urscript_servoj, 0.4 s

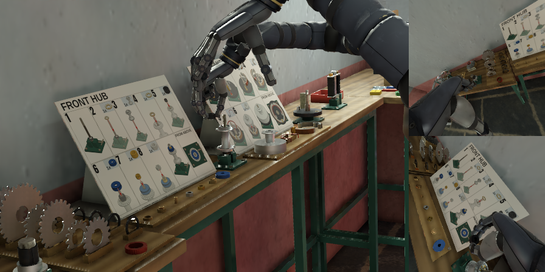R joints 93 59 -86 104 -110 66 -140, 590 -259 1019, 1 0 -100, 99 17 1, 16, tips 15 31 124, 23 60 125, 6 62 125, -10 42 56, -22 42 51. L joints 99 73 -58 113 85 -98 37, 465 353 1190, 0 0 -100, -100 0 0, 96, tips 15 12 123, 21 -106 124, 4 -106 125, -13 -107 122, -28 -104 102. Torso joints 670. Base. Camera 362 1483 1353, 14 -97 -22, -99 -13 -7
servoj([1.6250, 1.0283, -1.5076, 1.8183, -1.9182, 1.1467, -2.4489]) # right
rq_move(214) # right
set_thumb([0.015, 0.031, 0.124]) # right
set_index([0.023, 0.060, 0.125]) # right
set_middle([0.006, 0.062, 0.125]) # right
set_ring([-0.010, 0.042, 0.056]) # right
set_little([-0.022, 0.042, 0.051]) # right
servoj([1.7266, 1.2800, -1.0093, 1.9670, 1.4802, -1.7044, 0.6435]) # left
rq_move(0) # left
set_thumb([0.015, 0.012, 0.123]) # left
set_index([0.021, -0.106, 0.124]) # left
set_middle([0.004, -0.106, 0.125]) # left
set_ring([-0.013, -0.107, 0.122]) # left
set_little([-0.028, -0.104, 0.102]) # left
set_torso([0.670])
set_base([0.000, 0.000, 0.0000])

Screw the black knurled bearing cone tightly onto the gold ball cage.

servoj([1.6160, 1.2173, -1.4712, 1.8216, -1.8079, 1.1171, -2.6599]) # right
rq_move(252) # right
set_thumb([0.016, 0.044, 0.120]) # right
set_index([0.022, 0.053, 0.123]) # right
set_middle([0.006, 0.056, 0.123]) # right
set_ring([-0.011, 0.042, 0.056]) # right
servoj([1.7261, 1.2801, -1.0097, 1.9661, 1.4793, -1.7036, 0.6421]) # left
set_base([0.000, 0.000, -0.0002])
